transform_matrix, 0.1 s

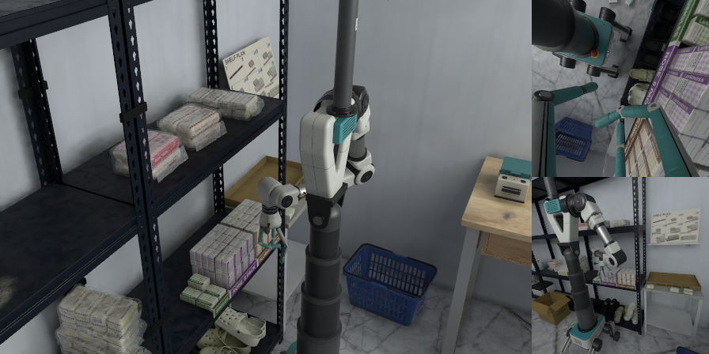R 253 -103 785, -1 0 -100, 98 -21 -1, 81, tips 0 -52 200, -31 -18 157, -46 27 200. Base. Camera -554 1465 2117, 41 -77 -49, -89 -46 0
matrix: 0.207 0.978 -0.006 0.253 0.978 -0.207 0.000 -0.103 -0.001 -0.005 -1.000 0.785; gripper: 0.081; thumb: 0.000 -0.052 0.200; index: -0.031 -0.018 0.157; middle: -0.046 0.027 0.200
base: 0.000 0.000 0.000

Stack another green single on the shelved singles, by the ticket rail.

matrix: 0.206 0.978 -0.006 0.252 0.978 -0.206 -0.001 -0.102 -0.002 -0.005 -1.000 0.786; index: -0.031 -0.017 0.157
base: 0.000 -0.016 0.000
